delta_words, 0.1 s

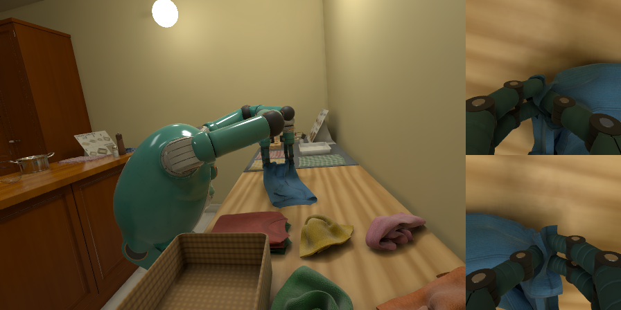R 133 292 1216, 0 100 5, 3 -5 100, 0, tips 0 -7 145, 12 10 147, -12 10 146. L 249 293 1215, 0 100 5, -3 5 -100, 0, tips 0 5 145, 12 -8 147, -12 -11 146. Base. Camera 1156, -2 18 98, 99 12 0

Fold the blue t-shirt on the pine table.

R left 2 up 22 near 19 tipaway 2 close 1t500531479i500474486m500476488 L left 1 up 21 near 19 tipaway 2t500470479i500526486m500522489
